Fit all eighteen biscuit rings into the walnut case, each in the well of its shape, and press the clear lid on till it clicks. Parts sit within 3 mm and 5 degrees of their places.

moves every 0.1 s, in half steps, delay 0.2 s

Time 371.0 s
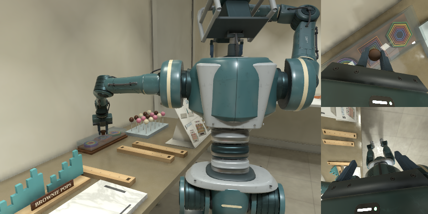C512 R574511527501600500599499483110e643469502 L412617600490592537596499527030e439535515

L500508500
hold
hold
hold
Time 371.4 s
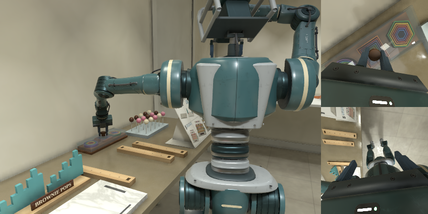C512 R574511527501600500599499483110e643469502 L412619600490592537596499527030e440536516

L500502500
L500506500
L500510500
L500514500499500502500
L501520498
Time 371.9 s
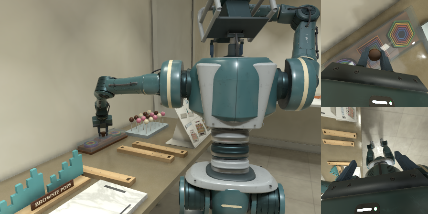C512 R574511527500600500599500483110e643469502 L412619600491592537596499528030e440536516

L501524498
L501528498
L501532498
L501534498
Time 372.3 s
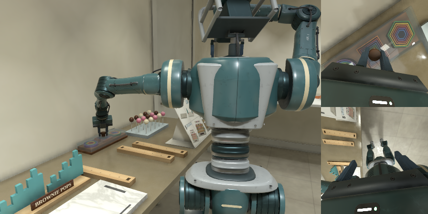C512 R574511527500600500599500483110e643469502 L412619600490592538596499528030e440536516

L503536499
L503538499
L503542499
L503544499
L496508505498500499500
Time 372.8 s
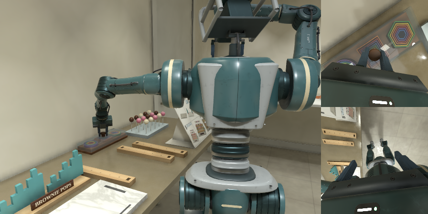C512 R575511526500600500599500483110e643469502 L412620600490592539596499528030e440537516

L496508505498500499500
hold
R500500500
hold
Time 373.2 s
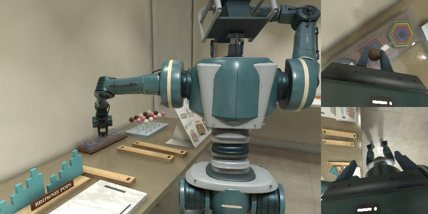C512 R574511527501600500599499483110e643469502 L411620600490592539596499528030e440536516

hold
hold
L499506502
L499504502
